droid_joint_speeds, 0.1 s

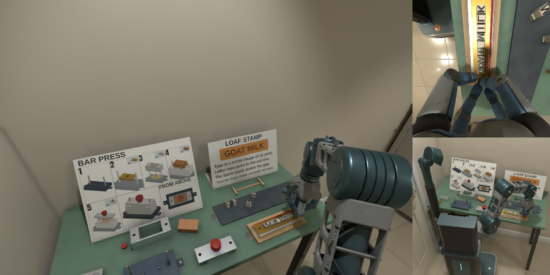R joints 98 -52 16 108 0 55 6, 290 -426 840, 0 0 -100, 62 -79 0, 28, tips 0 -24 158, 9 0 157, 0 23 157, -9 0 157. Torso joints 482. Base. Camera 18 120 1476, 74 -41 -53, -48 -88 0

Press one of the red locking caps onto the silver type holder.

[0.01, -0.01, 0.02, 0.04, 0.00, -0.05, 0.00, 0.82, 0.000, 0.000, 0.000, 0.000, 0.000, 0.000, 0.000, 0.000, 0.000, 0.000, 0.000, 0.000, 0.000, 0.000, 0.000, 0.00]
